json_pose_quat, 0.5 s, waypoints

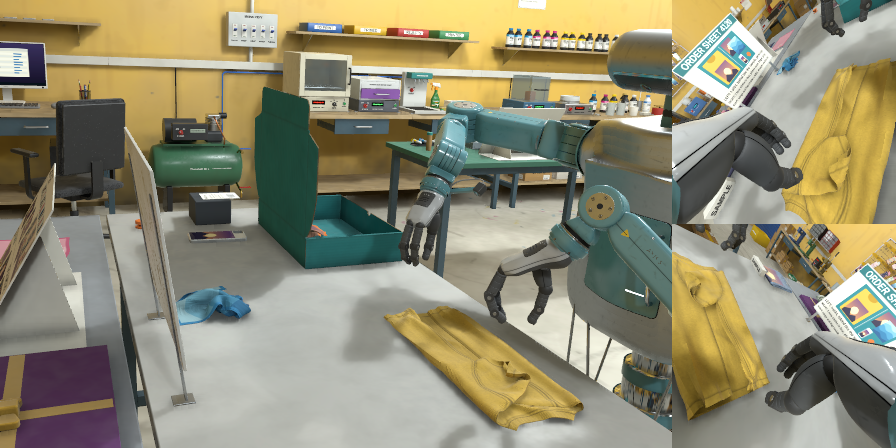R 475 -215 132, 1 0 -100, 86 51 1, 33, tips 15 23 124, 21 71 125, 4 71 125. L 471 122 142, 0 0 -100, -86 51 0, 34, tips 15 -22 124, 21 -71 125, 4 -71 125. Base. Camera 1131 968 568, -35 -90 -27, -94 35 5
{"right": {"position": [0.475, -0.215, 0.132], "rotation": [0.003, 0.496, 0.868, 0.002], "gripper": 0.033, "thumb": [0.015, 0.023, 0.124], "index": [0.021, 0.071, 0.125], "middle": [0.004, 0.071, 0.125]}, "left": {"position": [0.471, 0.122, 0.142], "rotation": [0.002, 0.493, -0.870, 0.002], "gripper": 0.034, "thumb": [0.015, -0.022, 0.124], "index": [0.021, -0.071, 0.125], "middle": [0.004, -0.071, 0.125]}, "base": [0.000, 0.000, 0.000]}

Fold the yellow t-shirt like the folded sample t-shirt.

{"right": {"position": [0.421, -0.209, 0.104], "rotation": [0.001, 0.228, 0.974, 0.003], "gripper": 0.038, "thumb": [0.015, 0.020, 0.124], "index": [0.021, 0.073, 0.125], "middle": [0.004, 0.074, 0.125]}, "left": {"position": [0.501, -0.046, 0.110], "rotation": [0.000, 0.226, -0.974, 0.003], "gripper": 0.038, "thumb": [0.015, -0.020, 0.124], "index": [0.021, -0.073, 0.125], "middle": [0.004, -0.074, 0.125]}}
